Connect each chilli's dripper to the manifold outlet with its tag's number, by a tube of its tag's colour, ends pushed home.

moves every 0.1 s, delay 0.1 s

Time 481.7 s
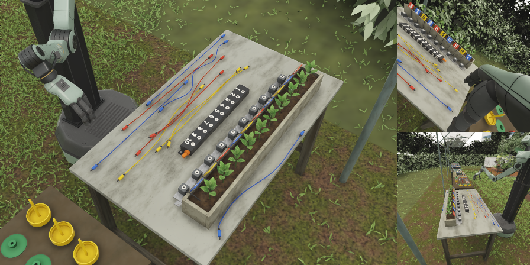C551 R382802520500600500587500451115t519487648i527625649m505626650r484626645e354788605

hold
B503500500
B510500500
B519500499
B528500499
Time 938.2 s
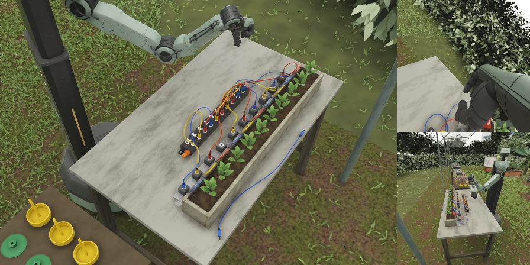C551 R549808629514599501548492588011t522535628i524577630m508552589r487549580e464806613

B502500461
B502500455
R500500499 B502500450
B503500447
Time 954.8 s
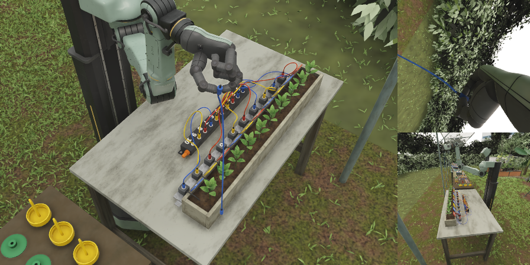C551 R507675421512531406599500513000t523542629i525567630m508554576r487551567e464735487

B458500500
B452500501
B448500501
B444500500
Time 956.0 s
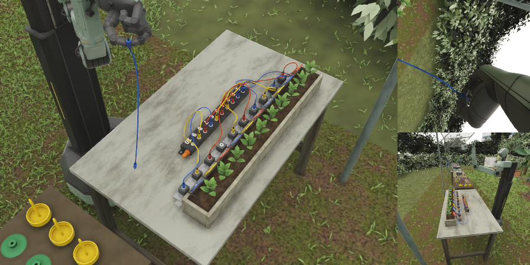C551 R449674463513531406599500513000t523542629i525567630m508554576r487551567e407735528

B469500500
B477500500
B486500500
B494500500
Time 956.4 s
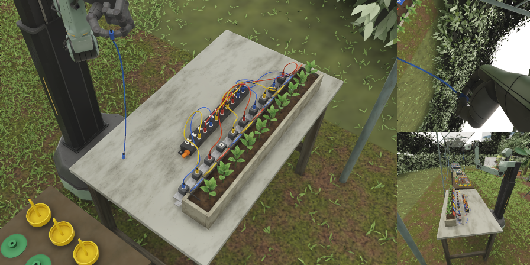C551 R442674468513531406599500513000t523542629i525567630m508554576r487551567e398735534

hold
hold
hold
hold
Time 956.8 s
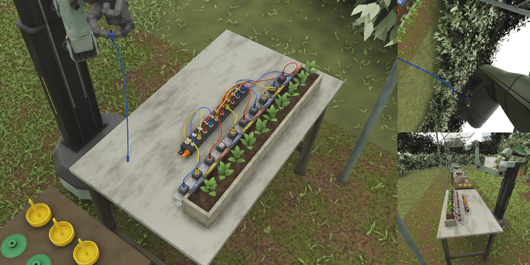C551 R443674468513531406599500513000t523542629i525567630m508554576r487551567e398735535

hold
hold
hold
hold
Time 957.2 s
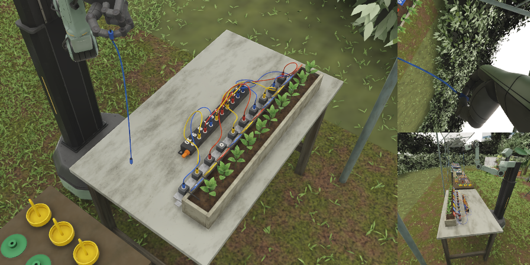C551 R442674468513531406599500513000t523542629i525567630m508554576r487551567e398735535

hold
R485499518498498500500
R471497535495495499500
R461492542492492498500
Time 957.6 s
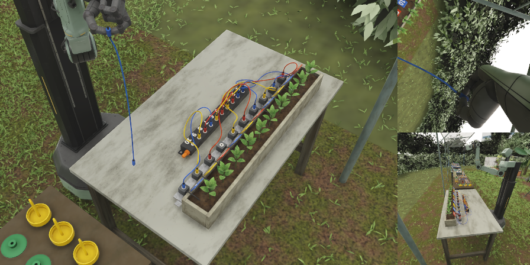C551 R437674475516527405599500517000t523542629i525567630m508554576r487551567e394739533

R457489543490489498500
R458498544490487497500
R461511544489486496500
R468528538489485496500
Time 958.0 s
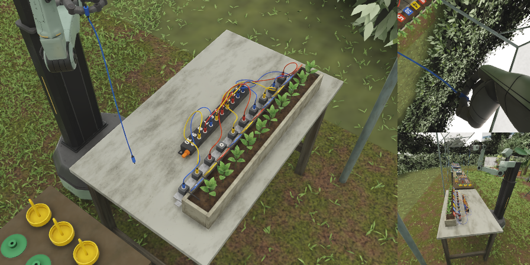C551 R419673495534509406594500534000t523542629i525567630m508554576r487551567e372747527

R476542531491483496500
R487553522495483498500
R496560514499483499500
R505561513501482500500
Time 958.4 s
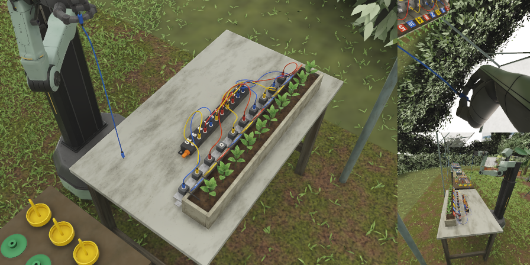C551 R414697507558499419581500558000t523542629i525567630m508554576r487551567e356775528

R510559516501481501500
R515555522500480501500
R518552528500479500500
R522547532501478500500
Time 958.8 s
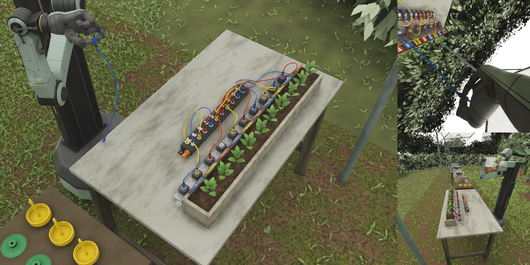C551 R420718517577499436564500577000t523542629i525567630m508554576r487551567e357799537

R525543536501478501500
R527540539501479501500
R528537542501479500500
R528534543500479500500
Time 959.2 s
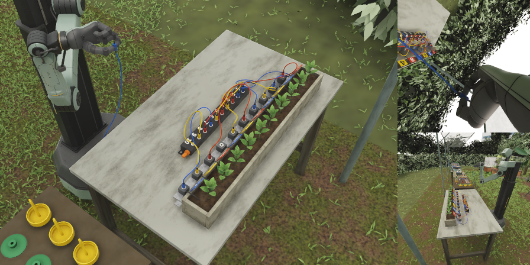C551 R434738537594499467533500594000t523542629i525567630m508554576r487551567e367815546

R529533543500479501500
R529533543500479501500
R529533544500480501500
R529533544500482501500
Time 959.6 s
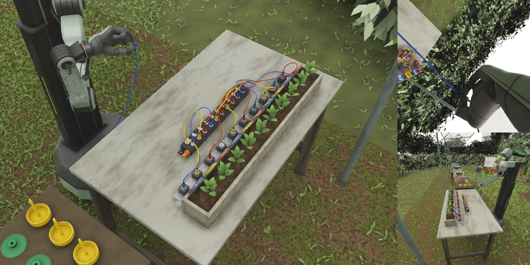C551 R447753558600499497503500600000t523542629i525567630m508554576r487551567e380827558

R529532543500485501500
R528533543501489500500
R528534543501492500500
R527535542500495501500
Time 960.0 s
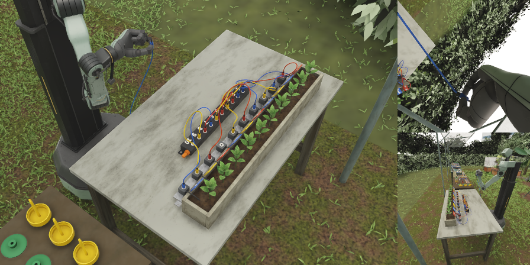C551 R459766575599499511489500599000t523542629i525567630m508554576r487551567e388838574

R526536541
R526538541
R526538540500500502500
R526539539499500504500
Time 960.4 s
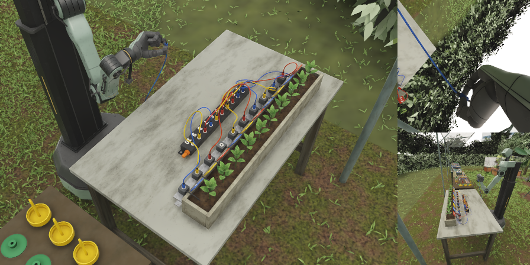C551 R472785596599501513487500599000t523542629i525567630m508554576r487551567e388848595

R526540539499500506500
R525540539499500510500
R525540538498500513500
R525540537497500516500
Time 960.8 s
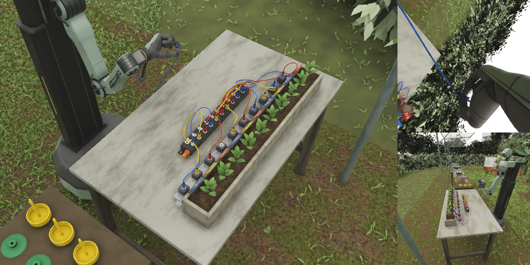C551 R482801612598514513487500599000t523542629i525567630m508554576r487551567e387852609

R526541537497500519500
R526541537498500520500
R526541537498500521500
R526541536497500521500
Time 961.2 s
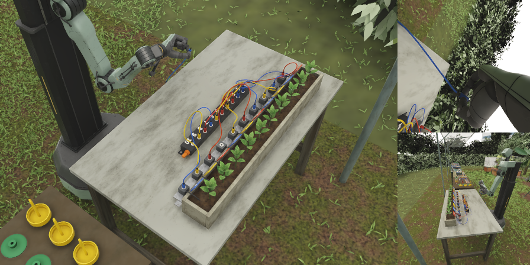C551 R493821628590542513486500599000t523542629i525567630m508554576r487551567e392852616

R527542535497500521500
R529543533497501521500
R529544530497501521500
R529545523497500520500
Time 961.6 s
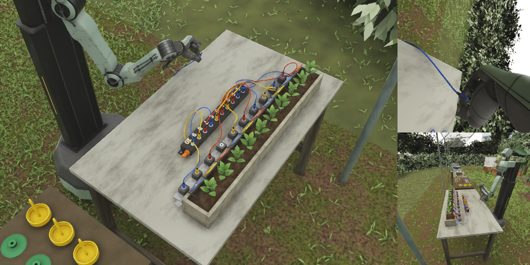C551 R506844645569572510486500599000t523542629i525567630m508554576r487551567e403849621

R529544516497500519500
R526539506498501519500
R523533497498501518500
R520527493497501517500
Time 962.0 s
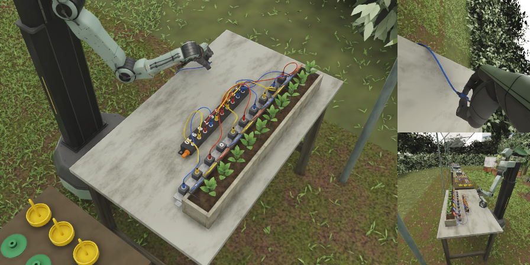C551 R515860647549587507486500599000t523542629i525567630m508554576r487551567e417842622

R515522494497501518500
R511518495498500517500
R507511497498500511500
hold
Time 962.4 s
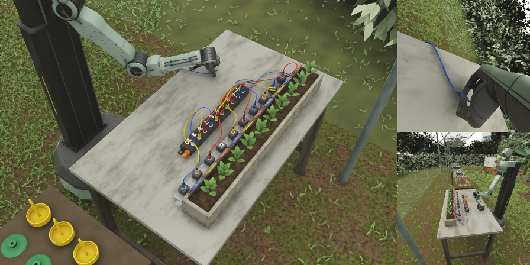C551 R519869645527596504486500599000t523542629i525567630m508554576r487551567e429832622

R500499499
hold
hold
hold
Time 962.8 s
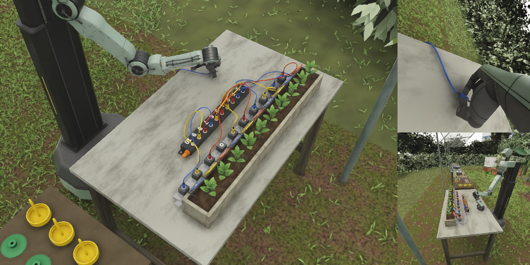C551 R519869645527596503487500599000t523542629i525567630m508554576r487551567e429832622

hold
R501500499
hold
hold
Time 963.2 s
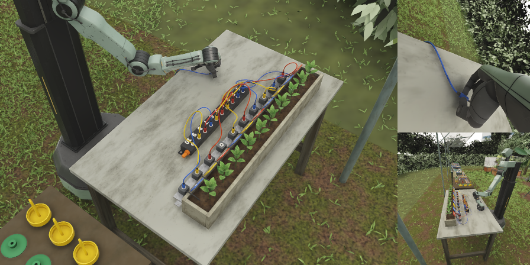C551 R519869645527596503487500599000t523542629i525567630m508554576r487551567e430832622

hold
R500500500
hold
hold
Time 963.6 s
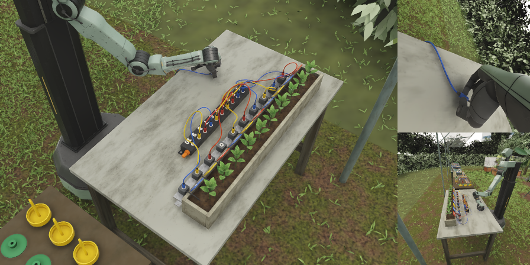C551 R519869645527596503487500599000t523542629i525567630m508554576r487551567e430832622

R502505499499500508500
R503510499498500515500
R503509500498500513500
R501504500499500506500
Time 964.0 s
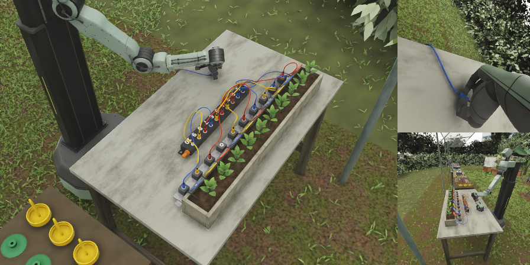C551 R520872644511599501487500599000t523542629i525567630m508554576r487551567e437825622

hold
R499501500500500500500
R500501500
hold
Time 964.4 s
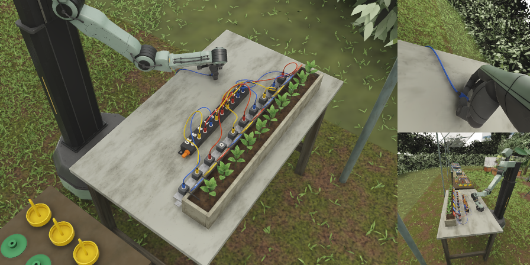C551 R520872644510599501487500599000t523542629i525567630m508554576r487551567e438824622

hold
hold
hold
hold
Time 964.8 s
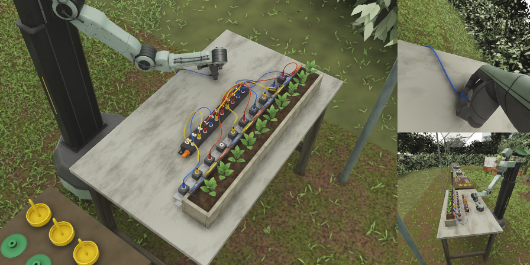C551 R520872644511599501487500599000t523542629i525567630m508554576r487551567e438824622

Rt502505498i501495497
Rt500501500i500499500
Rt500499500i500501500
hold
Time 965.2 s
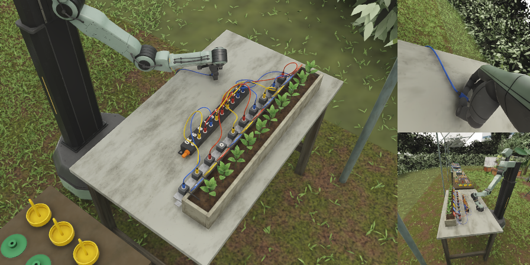C551 R520872644511599501487500599001t523541629i525568630m508554576r487551567e438824622

Rt500499500i500501500
Ri500501500
Rt500496500i499505500
Rt500492501i498511500m500499506r500498505
